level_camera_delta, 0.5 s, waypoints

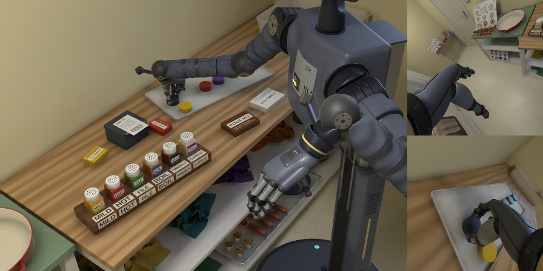R -204 1210 1836, 0 100 0, 32 0 95, 44, tips 15 16 124, 24 74 125, 6 75 125, -10 40 62, -21 40 56. L 105 774 783, 0 100 0, 96 0 28, 96, tips 15 12 123, 21 -106 124, 4 -106 125, -13 -107 122, -28 -104 102. Base. Camera 1238, -4 61 79, 100 6 0

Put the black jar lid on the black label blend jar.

R502448474500467500486t502529493i498484497m499485496r500501496l500501497 L500500500 B500500500
